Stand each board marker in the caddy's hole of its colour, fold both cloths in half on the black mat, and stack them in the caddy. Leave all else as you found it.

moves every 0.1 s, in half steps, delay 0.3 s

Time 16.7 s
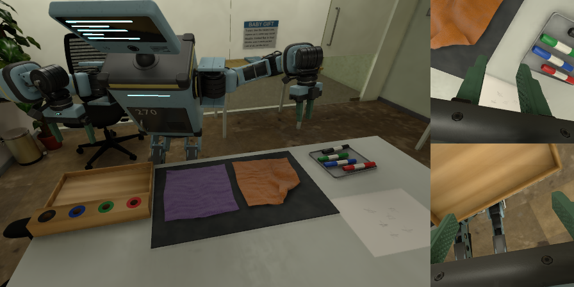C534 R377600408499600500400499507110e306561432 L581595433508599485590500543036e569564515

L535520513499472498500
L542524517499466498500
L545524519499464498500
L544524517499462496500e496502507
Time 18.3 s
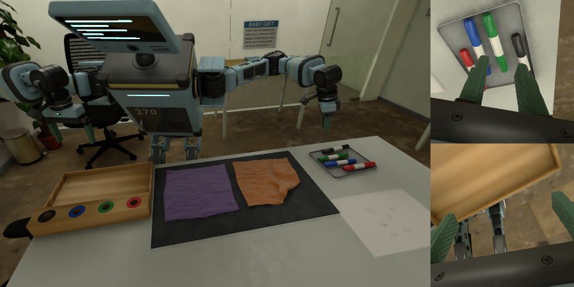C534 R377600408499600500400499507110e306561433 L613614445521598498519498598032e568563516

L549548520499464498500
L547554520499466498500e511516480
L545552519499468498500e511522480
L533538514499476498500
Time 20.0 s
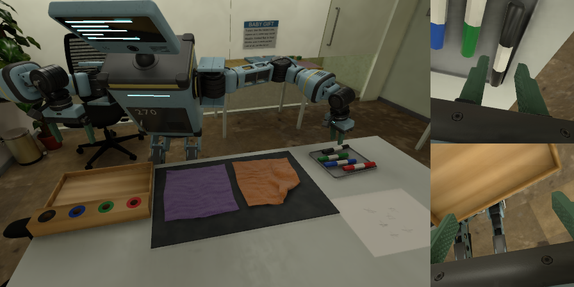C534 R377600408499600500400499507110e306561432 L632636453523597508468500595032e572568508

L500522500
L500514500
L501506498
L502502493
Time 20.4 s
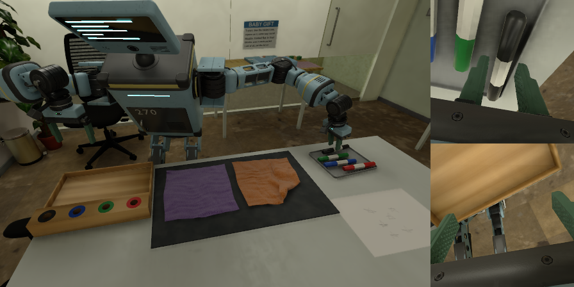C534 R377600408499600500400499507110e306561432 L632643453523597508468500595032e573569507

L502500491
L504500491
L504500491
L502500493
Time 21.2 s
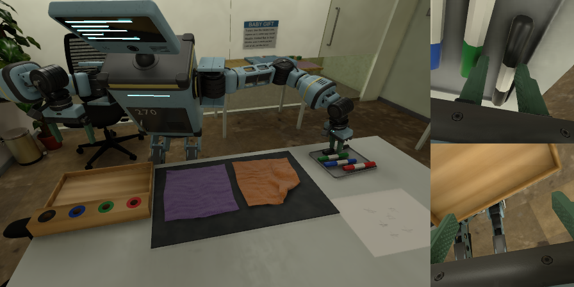C534 R377600408499600500400499507110e306561432 L633644451523597508468500595032e574570505

L500514500498498501500
L500508500
L501504502500500500500
hold
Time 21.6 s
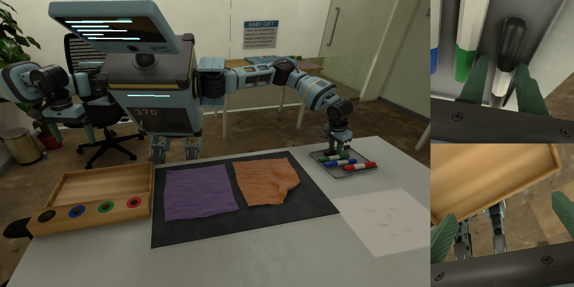C534 R377600408499600500400499507110e306561432 L633646451523597508468500595032e574570504

L500500500
L500500500500500500484
hold
hold
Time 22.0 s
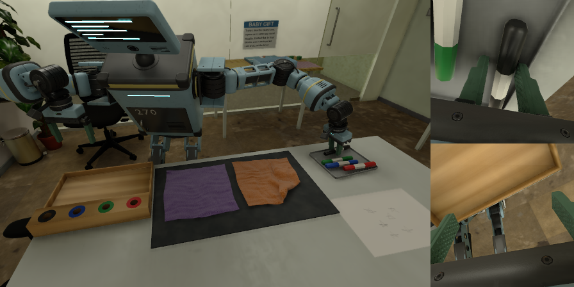C534 R377600408499600500400499507110e306561432 L633647451523597508468500595032e574570504

hold
hold
hold
hold
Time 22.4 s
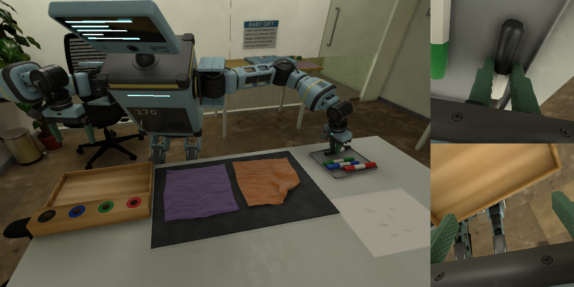C534 R377600408499600500400499507110e306561432 L633647451523597508468500595020e574570504

hold
hold
L493484498501500502500
L487466497499500504500e495496512
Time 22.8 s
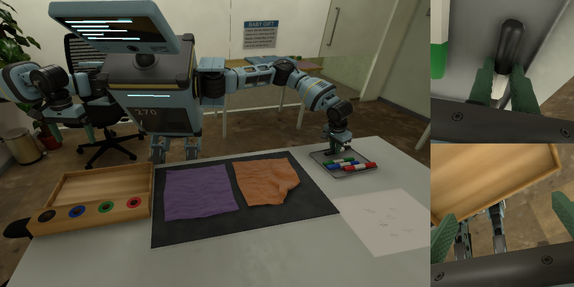C534 R377600408499600500400499507110e306561432 L633647451523597508468500595020e574570504

L478440494500502506500e494496516
L466422491499504511500
L453414486500504515500
L439418482499504519500
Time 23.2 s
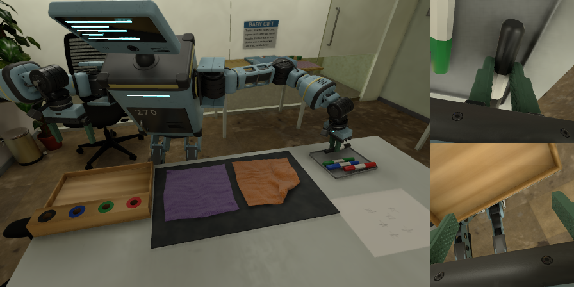C534 R377600408499600500400499507110e306561432 L631640450520598507468500595020e573570506

L427424475498504523500
L418428473499504525500e499494498
L415432470499506525500e502500493
L415432470499506525500e502486491
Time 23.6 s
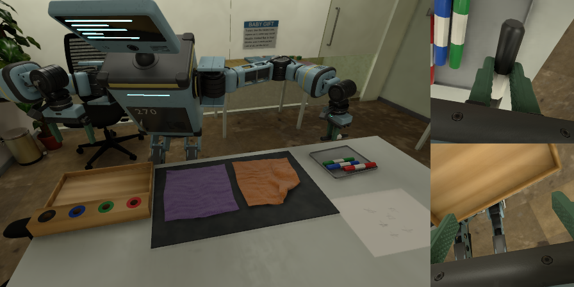C534 R377600408499600500400499507110e306561432 L618622446508600505472497596020e572566509

L413432470499506525500e499460490
L413432470499506525500e496440487
L412434468497506526500e492436488
L410438467497504528500e490436486
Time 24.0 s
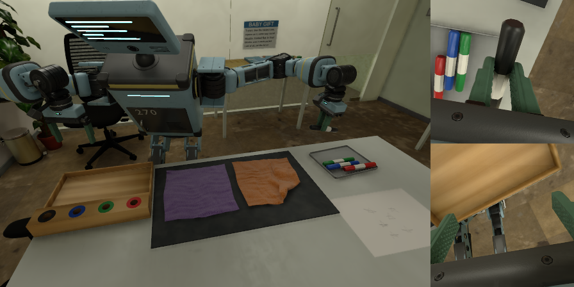C534 R377600408499600500400499507110e306561432 L600607441490599505477493597020e572562507

L404454466497504528500e493454483
L399468464498506530500e502482483
L394482461496506530500e509506481
L392490461496506530500
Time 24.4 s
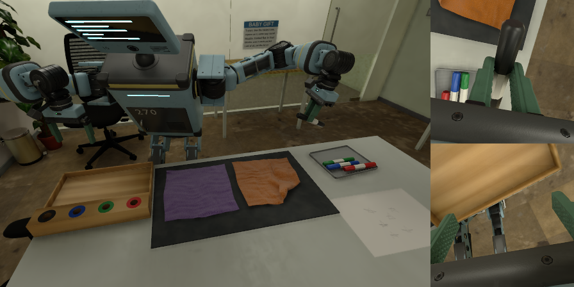C534 R377600408499600500400499507110e306561432 L580594434472596504483491598020e570549505

L390494462498506530500
L389492460498506530500
L389494460496506532500e518532468
L390494462496506532500e520540461
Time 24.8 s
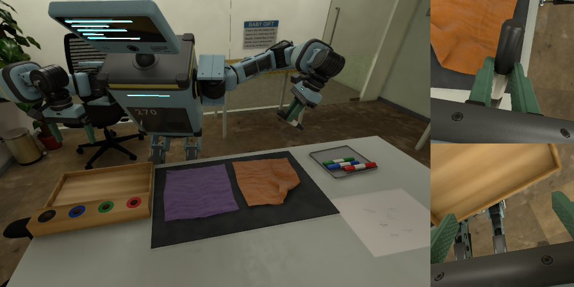C534 R377600408499600500400499507110e306561432 L557591426453588504490490599020e572551500

L390492462496506530500e518536453
L390490462498506530500
L392490461498506530500
L392490461496506530500
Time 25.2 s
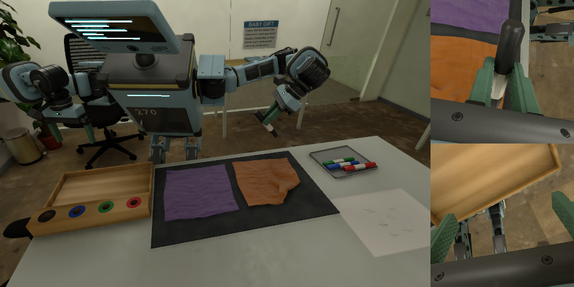C534 R377600408499600500400499507110e306561432 L534589419435576506497490600020e576558492

L392490461496506530500
L392492461498506530500
L392492461498506530500
L392492461498504530500
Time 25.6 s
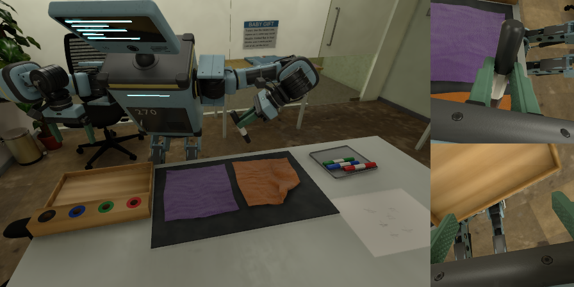C534 R377600408499600500400499507110e306561432 L511587411421561508505492600020e579563479

L394492461496504530500
L394494463496504530500
L399496464497504528500
L406496466499504525500
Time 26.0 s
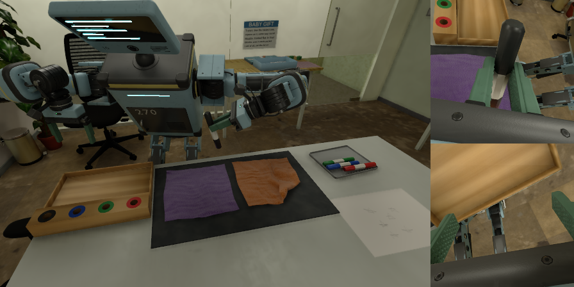C534 R377600408499600500400499507110e306561432 L488585403410543512511496599020e578572462

L428496472499504519500
L453498480499502513500
L476500490
hold
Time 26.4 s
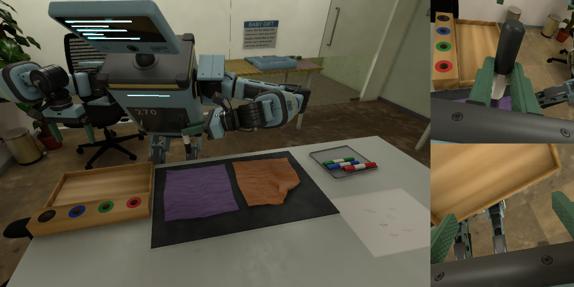C534 R377600407499600500400499507110e306561432 L469584397405527515516499599020e573582444

hold
hold
hold
L487504497
L469510492
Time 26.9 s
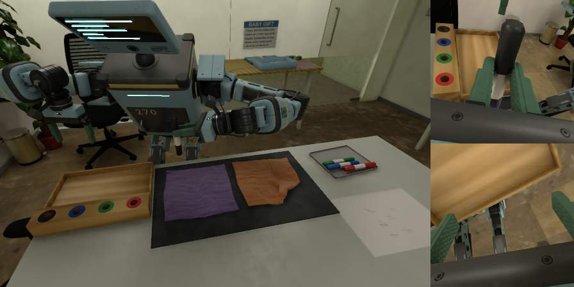C534 R377600408499600500400499507110e306561432 L466584396404524515516500599020e572584442

L444516486
L424522481e463522440
L411526479e452522430
L405528478498498501500e445524430
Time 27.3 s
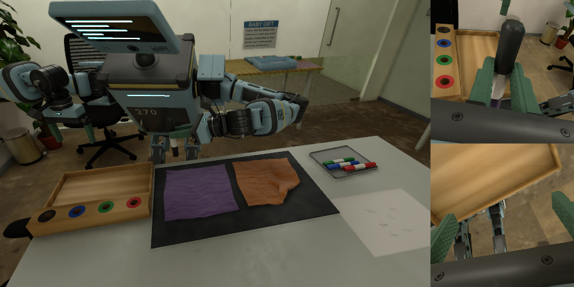C534 R377600408499600500400499507110e306561432 L459586394404524516516499599020e569587436

L404528477e439522430
L404528477e434518433
L404528477e429518437
L404528477e426514442
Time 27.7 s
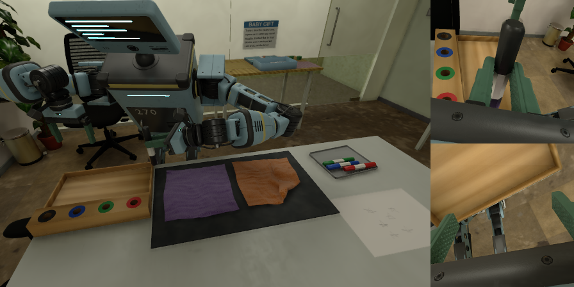C534 R377600408499600500400499507110e306561432 L439592390404524515516500599020e557592421

L404530477e425512446
L404528477e420512449
L404528477e417512456
L406528476e415512461
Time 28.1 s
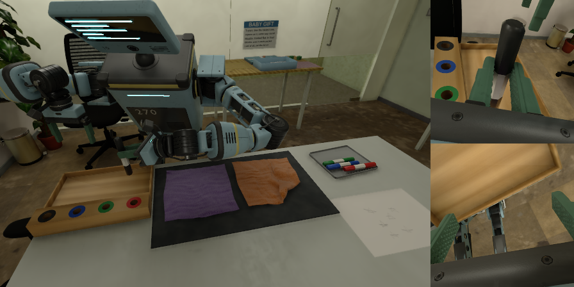C534 R377600408499600500400499507110e306561432 L418598385404524515516500599020e541595408

L409528477e414512468
L416526480e418512475
L436518485e438508484
L459512488e458504491
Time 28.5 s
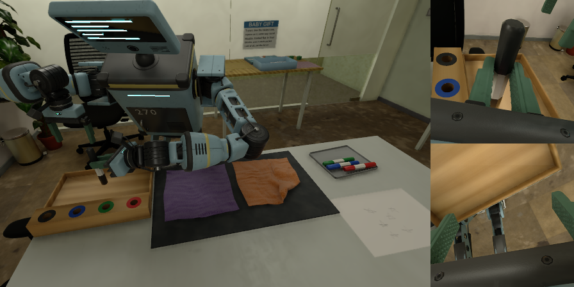C534 R377601408499600500400499507110e306561432 L398604380404524515516500599020e523599400

L482506495e481502497
Le496500499
hold
hold
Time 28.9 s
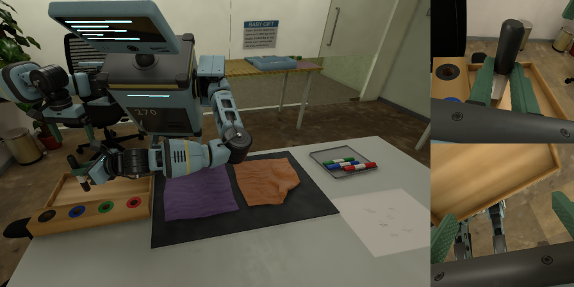C534 R377600408499600500400499507110e306561432 L388606378404524515515500599020e513600398

hold
hold
L489500489500498500500
L475500476498492501500
L451498459498484501500
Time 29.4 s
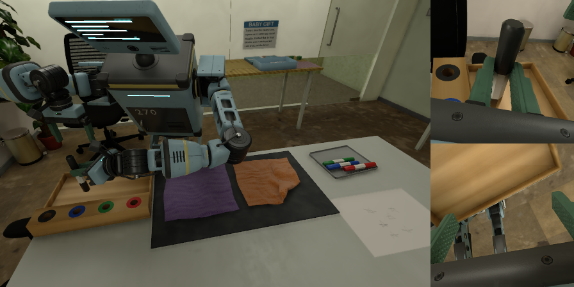C534 R377600408499600500400499507110e306561432 L388607378404524515515500599020e513600398

L435498445498478501500
L426498435496476501500
L428502435496474501500
L441506446498478501500
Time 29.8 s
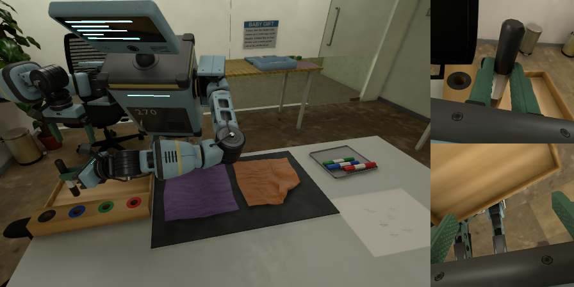C534 R377600408499600500400499507110e306561432 L379606370403524505505501600020e504597395

L460512461498484501500
L480520479
L492526492e488508503
L498524501e497508503
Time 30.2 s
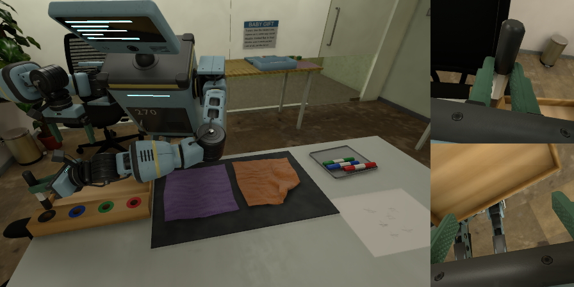C534 R377600408499600500400499507110e306561432 L366608359403523490491503600020e491594394

L501520502e501510504
L501518504e501512504
L499518504e501512504
L499522504e499516504
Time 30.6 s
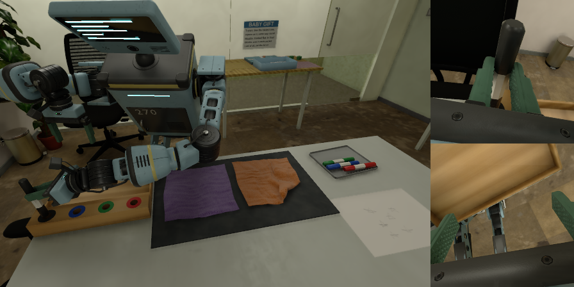C534 R377600408499600500400499507110e306561432 L365612358403523489489503599020e489597395

L499528502e496524509
L500532500e495530512
L499534498e493530512
L501528498e494524510
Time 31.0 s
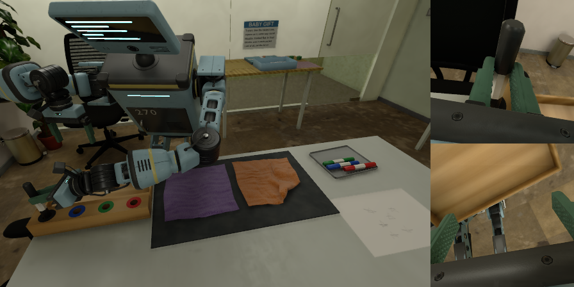C534 R377600408499600500400499507110e306561432 L365617359403523489489503599020e489600396

L500516500e498516507
L500508500e499508502
Le500502500
hold
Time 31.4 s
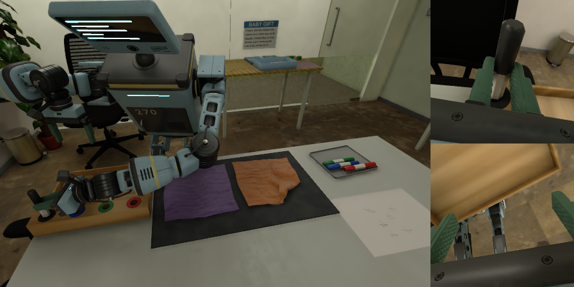C534 R377600408499600500400499507110e306561432 L365623358403523489489503599020e488605398

hold
L500500500500500500522
hold
hold
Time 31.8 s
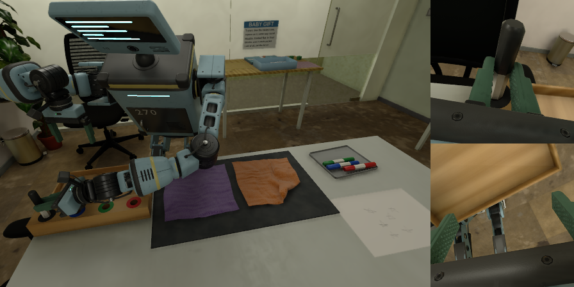C534 R377600408499600500400499507110e306561432 L365623358403523489489503599020e488606398

hold
L502498499
L513494501499500498500
L528488503499500496500
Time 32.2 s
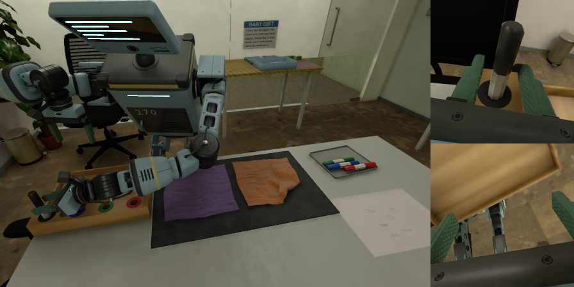C534 R377600408499600500400499507110e306561432 L365623358403523489489503599042e488606398

L550478507500498494500
L569470510502498491500
L585464516503500489500
L595466522503500487500
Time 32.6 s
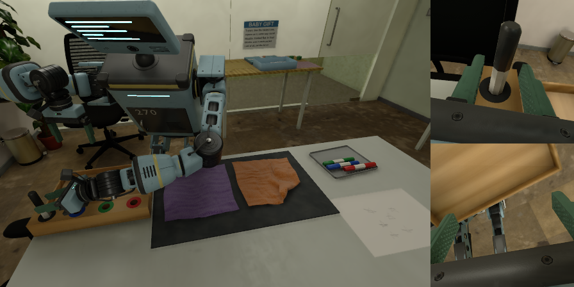C534 R377600407499600500400499507110e306561432 L371621359404526488489504599042e495600396

L601468528504500484500
L604470532503500482487
L606474531503500481500
L606480531503500481500
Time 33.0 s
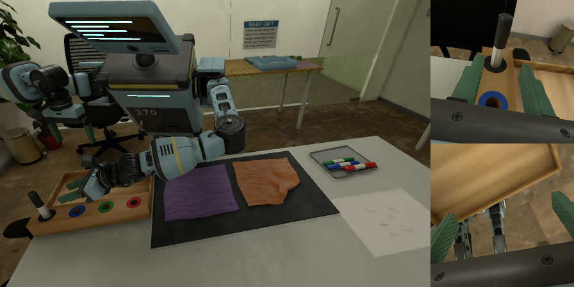C534 R377600407500600500400500507110e306561432 L391614363407535488488503599042e514581394

L607490533503502481500
L609498534505502480500e583468546
L611502534504500478500e585472553
L610502532502500479500e580482557
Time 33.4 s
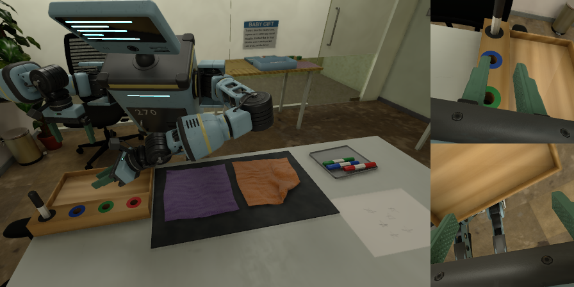C534 R377600408500600500400500507110e306561432 L413609370413547488488502599029e534568400

L610506532502500479500e578490564
L611506534504500478500e572490567
L613506533504500478500
L612504531504502478500
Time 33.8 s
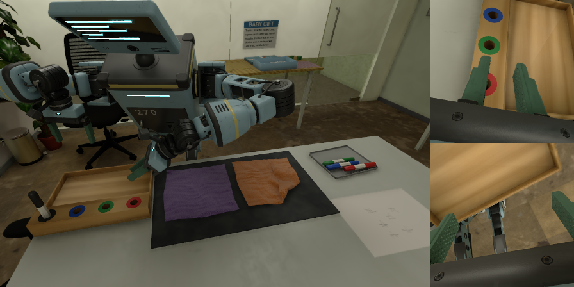C534 R377600408500600500400500507110e306561432 L437610377421560489488502599029e551563413

L613504533504502478500
L613504533504500478500
L612504531504500478500
L612504531504500478500
